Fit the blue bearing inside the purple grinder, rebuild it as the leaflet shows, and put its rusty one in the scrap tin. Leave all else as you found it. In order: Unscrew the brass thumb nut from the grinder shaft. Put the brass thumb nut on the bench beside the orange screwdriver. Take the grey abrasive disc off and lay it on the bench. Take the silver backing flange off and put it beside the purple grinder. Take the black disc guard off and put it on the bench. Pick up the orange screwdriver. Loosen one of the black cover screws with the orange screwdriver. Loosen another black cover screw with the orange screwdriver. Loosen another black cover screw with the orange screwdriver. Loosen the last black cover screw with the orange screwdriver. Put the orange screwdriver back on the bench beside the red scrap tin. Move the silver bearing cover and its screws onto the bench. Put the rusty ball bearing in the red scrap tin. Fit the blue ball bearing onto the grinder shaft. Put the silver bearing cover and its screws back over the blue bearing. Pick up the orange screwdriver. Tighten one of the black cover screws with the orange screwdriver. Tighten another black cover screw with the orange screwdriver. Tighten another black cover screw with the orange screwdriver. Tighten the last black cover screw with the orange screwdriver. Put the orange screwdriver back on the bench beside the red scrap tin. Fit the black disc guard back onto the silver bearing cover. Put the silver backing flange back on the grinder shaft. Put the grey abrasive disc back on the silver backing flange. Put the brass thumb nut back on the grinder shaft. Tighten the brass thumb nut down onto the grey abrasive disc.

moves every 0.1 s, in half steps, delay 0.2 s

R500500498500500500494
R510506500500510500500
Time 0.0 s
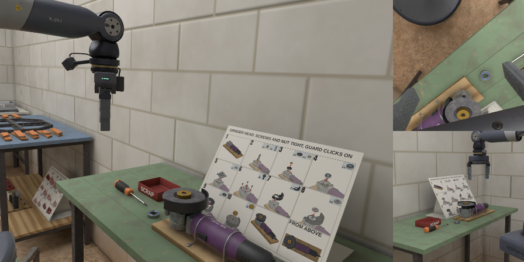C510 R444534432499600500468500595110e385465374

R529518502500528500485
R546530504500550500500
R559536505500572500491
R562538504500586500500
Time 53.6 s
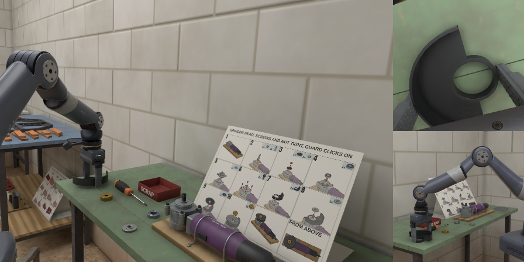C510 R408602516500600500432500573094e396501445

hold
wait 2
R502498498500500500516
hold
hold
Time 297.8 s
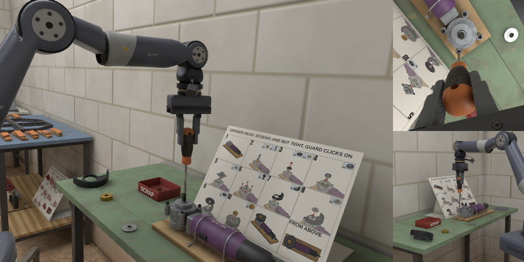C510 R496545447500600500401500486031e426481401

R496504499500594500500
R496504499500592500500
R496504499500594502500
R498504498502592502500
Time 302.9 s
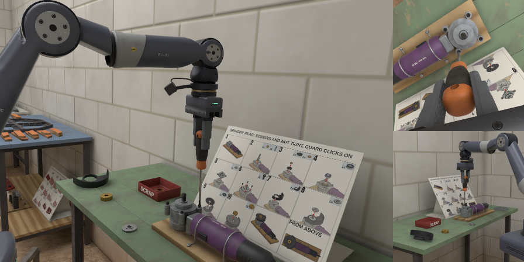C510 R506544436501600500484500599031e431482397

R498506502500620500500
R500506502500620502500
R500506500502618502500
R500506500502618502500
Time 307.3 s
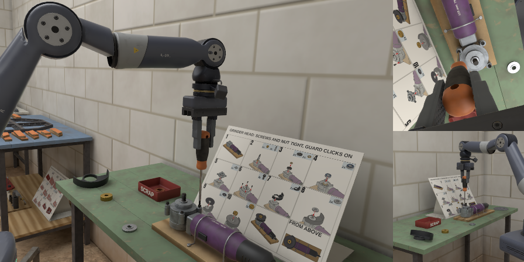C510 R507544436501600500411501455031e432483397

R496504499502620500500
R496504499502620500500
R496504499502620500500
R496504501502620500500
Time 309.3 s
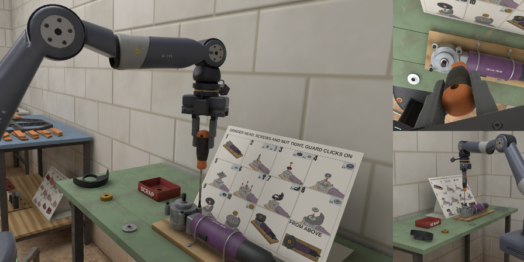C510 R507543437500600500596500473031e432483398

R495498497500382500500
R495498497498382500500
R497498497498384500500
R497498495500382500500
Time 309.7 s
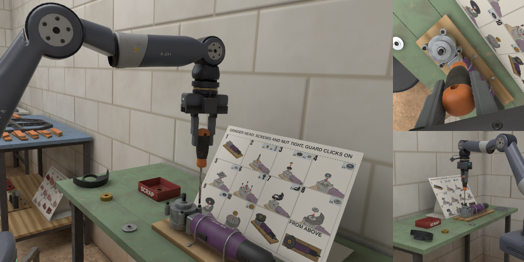C510 R506543437500600500584500554031e431483398

R497498495500384500500
R497498495500384498500
R499498494498384500500
R501498494498386500500
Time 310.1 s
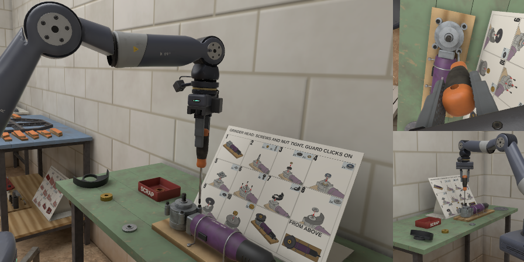C510 R506543437500600500500500600031e431482398

R501500496500384500500
R499498496500384500500
R501498496498382500500
R502498498498384498500
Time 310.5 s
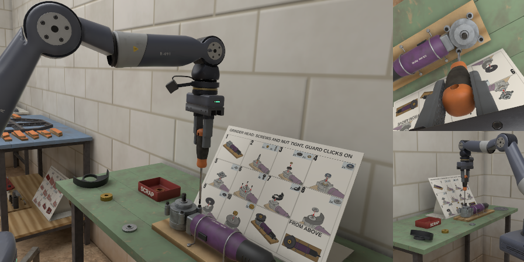C510 R506543436500600500431500572031e431483397

R502498498500384498500
R502496498500384500500
R502498498498384500500
R502500500500382500500
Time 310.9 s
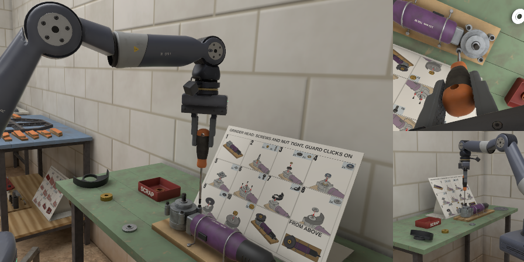C510 R507543436500600500402500483031e432483398

R500498502500384500500
R500496502500384498500
R500498500500392498500
R498498498500432500500
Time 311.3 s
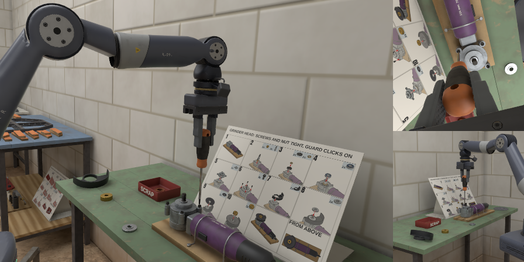C510 R507543436500600500442500419031e432483398

R498498498500476500500
hold
R500498498500500500500
hold
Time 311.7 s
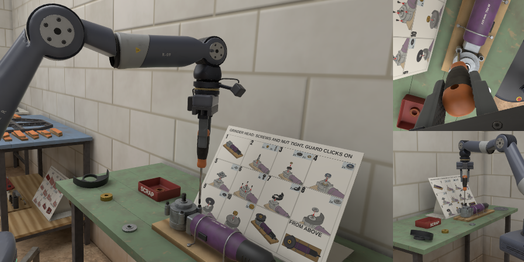C510 R507543436500600500480500402031e432483398

hold
R498506498
R498514498500508500500
R497510497500548500500
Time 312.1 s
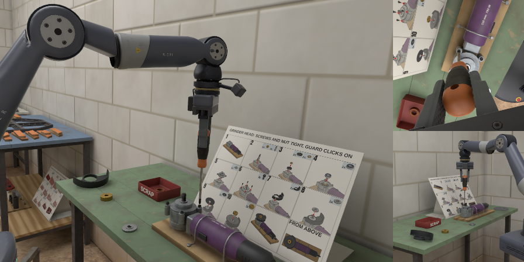C510 R507543436500600500480500402031e432484398

R497504495500592500500
R497504495500614500500
R497504495500618502500
R495504497502618502500
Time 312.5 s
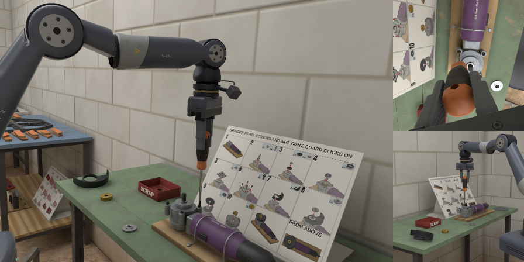C510 R507544436501600500439500421031e432483398

R495504497500618500500
R496504499500618500500
R496504499502618502500
R496504499502618502500
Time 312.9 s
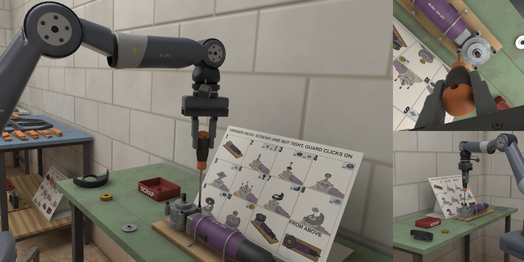C510 R506544436500600500400500509031e431483398

R496504499502618500500
R496504501500618500500
R496504501500616502500
R498504500502618502500
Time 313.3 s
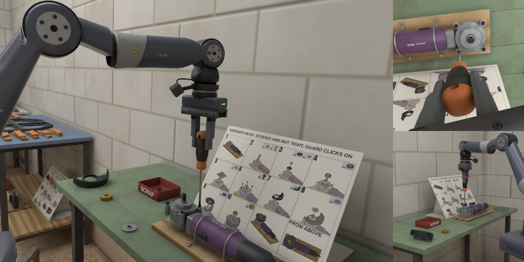C510 R506544436501600500434500575031e431482397

R498504500502618500500
R498504502500618500500
R498504502500620502500
R500504500502620502500
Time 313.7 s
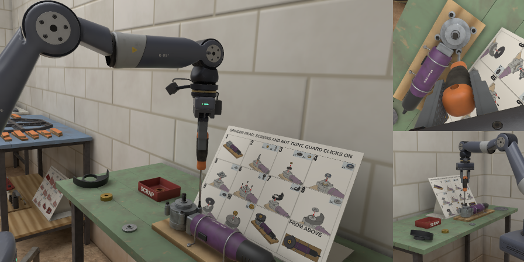C510 R506544437501600500527500596031e431483398

R500504500502618502500
R502504500500616502500
R502504500500618502500
R502504500500620500500
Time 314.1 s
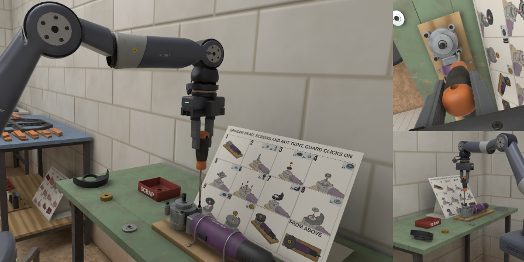C510 R506544437500600500586499550031e432483398

R500502498500612500500
R500496498500570500500
R497488497500516500500
R497486497500456500500
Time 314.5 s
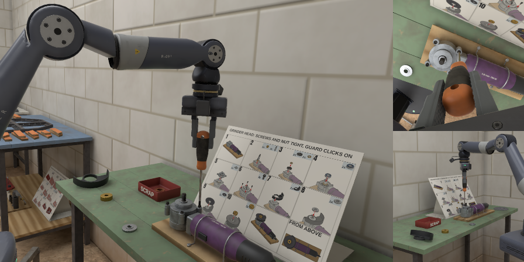C510 R507544437500600500596500471031e432484398

R496492499500408500500
R496498499500388500500
R495498497500386500500
R495496495498384500500
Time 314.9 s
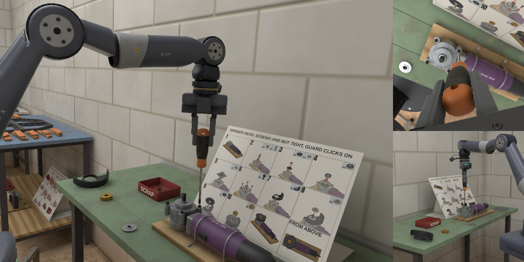C510 R506543437500600500599500513031e432483398

R497498495498384500500
R497498495500384500500
R497498495500382500500
R497498495498382500500
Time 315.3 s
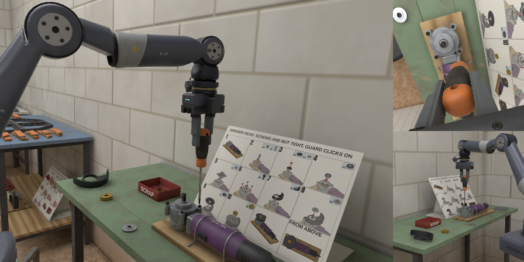C510 R506543437500600500544500590031e431483398

R499500496498382500500
R501498496500384500500
R501498494500384500500
R499498494498382500500
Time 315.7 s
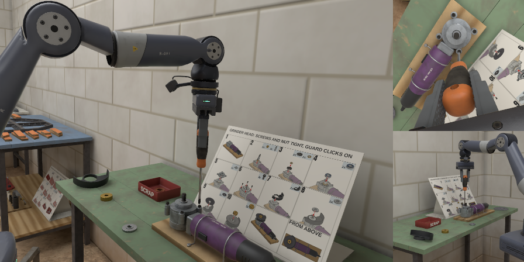C510 R506543436500600500469500595031e431483398

R499498496498382498500
R502498498500382500500
R502498498500382500500
R504498499500382500500
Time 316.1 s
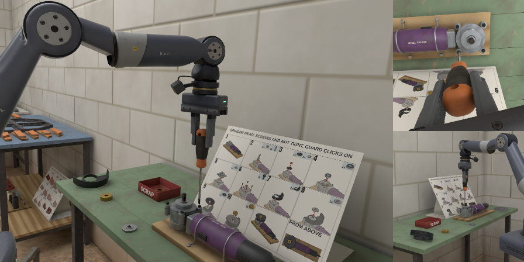C510 R506543436500600500407500537031e431483397

R502498500500382498500
R502498500500382498500
R500496500498384498500
R500498500498384500500
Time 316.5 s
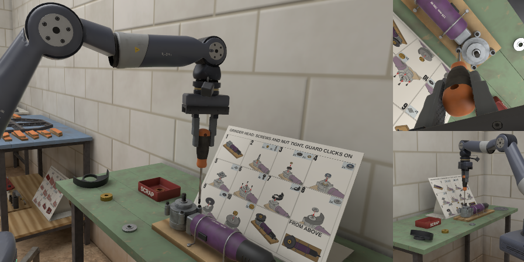C510 R507543436500600500413500451031e432483398

R500500502500392500500
R500506500500430500500
R498514498500484500500
R497510497500546500500
